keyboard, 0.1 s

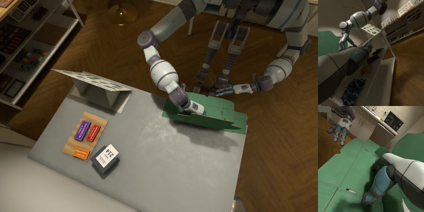R 189 1023 354, 1 100 -2, 93 -2 -36, 110, tips 21 -8 153, 30 122 155, 6 123 154. L 469 1131 535, -43 90 -8, 88 44 16, 35, tips 72 -128 92, 37 -177 119, 7 -189 126. Base. Camera 1893, -4 93 38, 100 5 0

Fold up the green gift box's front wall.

R> x3 L> a15 s9
